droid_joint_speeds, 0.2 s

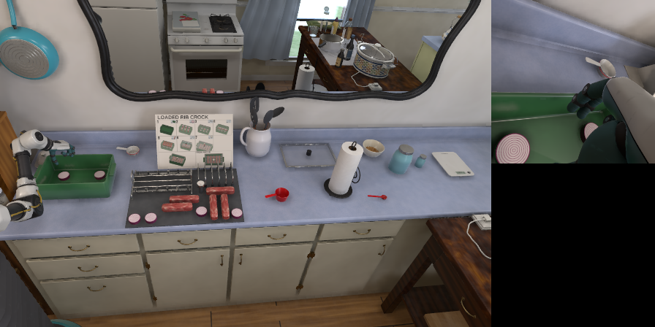R joints 40 13 77 -18 -93 46, 579 -408 143, 0 0 -100, 55 -84 0, 63, tips 15 7 125, 23 86 126, 6 86 126, -10 41 66, -21 39 59. Torso joints 446. Base. Camera -928 -574 1312, 64 -38 -66, -45 -89 7

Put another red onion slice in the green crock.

[-0.17, 0.34, 0.29, 0.45, -0.01, -0.23, 0.34, 0.000, 0.000, 0.000, 0.000, 0.000, 0.000, 0.000, 0.000, 0.000, 0.000, 0.000, 0.000, 0.000, 0.000, 0.000, 0.000, 0.000, 0.000, 0.00]
